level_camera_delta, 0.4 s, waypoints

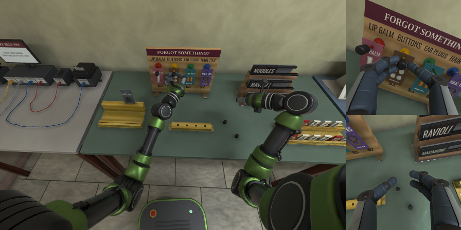R 343 511 454, 6 75 66, 99 3 -11, 26, tips 0 -22 145, 12 21 146, -12 21 146. L 7 491 615, -5 2 100, 96 -26 5, 17, tips 0 16 143, 12 -17 146, -12 -19 146. Base. Head -3 54. Camera 703, 0 81 59, 100 0 0

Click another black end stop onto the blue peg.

R498536473481528512501t500500500i500500500m500500500 L490500475495501501508t500504501i500496500m500497500 B500500500
